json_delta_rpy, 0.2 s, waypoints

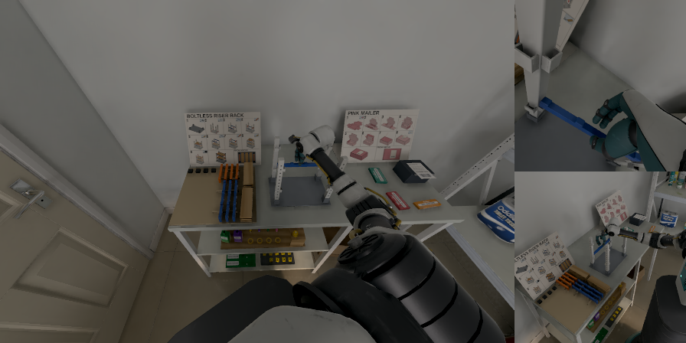R 481 -554 148, -3 10 -99, 86 -50 -8, 18, tips 14 30 124, 23 63 125, 6 63 126, -10 43 56, -22 42 51. Base. Camera 60 -50 712, 60 -37 -71, -53 -85 0

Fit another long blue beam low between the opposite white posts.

{"arm": {"position": {"x": -0.4, "y": 10.6, "z": 42.1}, "rotation": {"roll": -0.9, "pitch": 1.3, "yaw": 3.5}, "grip": 0.20, "thumb": {"thumb_x": 0.1, "thumb_y": -0.4, "thumb_z": 0.0}, "index": {"index_x": 0.2, "index_y": 0.2, "index_z": 0.0}, "middle": {"middle_x": 0.0, "middle_y": 0.1, "middle_z": 0.0}, "ring": {"ring_x": 0.0, "ring_y": -1.0, "ring_z": 3.0}, "little": {"little_x": 1.0, "little_y": -3.0, "little_z": 4.0}}, "base": {"forward": -0.2, "left": 0.1, "turn_left": 0.0}}
